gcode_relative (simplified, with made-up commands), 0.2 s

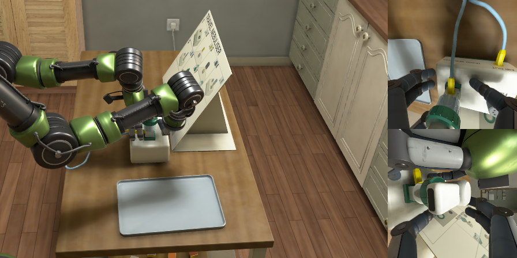R 641 -158 145, 23 84 -49, 21 44 87, 45, tips 0 -31 144, 12 31 146, -12 31 146. L 570 -145 89, -6 -24 -97, 54 81 -24, 60, tips 0 39 137, 12 -38 139, -12 -38 139. Base. Camera -55 -1148 980, 52 62 -59, 79 -61 6

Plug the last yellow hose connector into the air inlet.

T1 G91 G1 X-3.3 Y-0.2 Z8.7 A-4.1 B-7.5 C4.4 S41.0
T1 M100 (thumb) 0.0 -1.1 -0.3
T1 M100 (index) 0.0 0.9 0.1
T1 M100 (middle) 0.0 0.8 0.1
T2 G91 G1 X-7.9 Y5.6 Z8.1 A0.2 B-0.2 C0.3 S60.4
